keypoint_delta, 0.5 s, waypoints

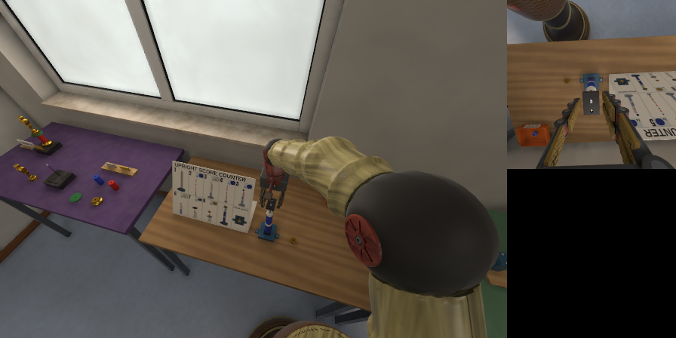R 71 697 416, 0 100 0, -96 0 27, 47. Camera 995, 0 76 64, 100 0 0

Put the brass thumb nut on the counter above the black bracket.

R504467499
